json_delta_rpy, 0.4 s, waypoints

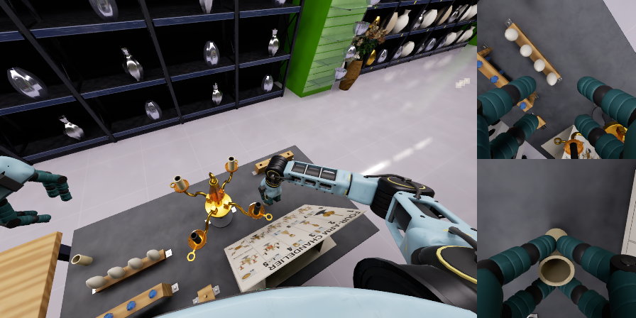R 429 -199 75, 0 0 -100, -96 -28 0, 0, tips 19 -8 130, 19 8 130, -19 8 130, -19 -8 130. L 348 373 401, 0 0 -100, 91 -41 0, 32, tips 19 24 131, 19 -24 131, -19 -24 131, -19 24 131. Base. Head -10 50. Camera 129 -12 735, 63 -11 -77, -17 -98 0

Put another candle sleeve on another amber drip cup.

{"right": {"position": {"x": -8.5, "y": 21.1, "z": 100.6}, "rotation": {"roll": 0.4, "pitch": 0.0, "yaw": 0.0}, "grip": 0.01, "thumb": {"thumb_x": -1.0, "thumb_y": 5.5, "thumb_z": -2.4}, "index": {"index_x": 0.0, "index_y": -11.1, "index_z": -5.0}, "middle": {"middle_x": 0.0, "middle_y": -10.6, "middle_z": -4.5}, "ring": {"ring_x": 0.0, "ring_y": 10.5, "ring_z": -4.4}}, "left": {"position": {"x": -0.3, "y": 0.0, "z": 0.1}, "thumb": {"thumb_x": 0.1, "thumb_y": 0.4, "thumb_z": 0.1}, "index": {"index_x": 0.0, "index_y": -0.8, "index_z": -0.1}, "ring": {"ring_x": 0.0, "ring_y": 0.4, "ring_z": -0.1}}}
